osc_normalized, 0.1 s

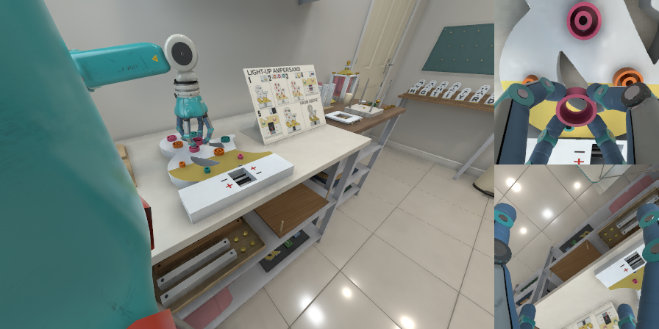R 351 48 384, 0 0 -100, 0 100 0, 126, tips 0 -73 123, 72 0 123, 0 72 123, -72 0 123. L 292 513 101, 0 1 -100, 73 68 1, 31, tips 0 22 123, 22 0 122, 0 -23 123, -23 0 123. Base. Head 52 34. Camera 131 69 318, 51 65 -57, 78 -62 0

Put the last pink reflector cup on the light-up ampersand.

[0.000, 0.000, 0.000, 0.000, 0.000, 0.000, -1.00, 0.000, 0.000, 0.000, 0.000, 0.000, 0.000, 0.000, 0.000, 0.000, 0.000, 0.000, 0.000, 0.111, -0.087, 0.002, 0.000, 0.000, 0.000, 0.74, 0.000, 0.000, 0.000, 0.000, 0.000, 0.000, 0.000, 0.000, 0.000, 0.000, 0.000, 0.000, 0.000, 0.000, 0.000, 0.000, 0.000]
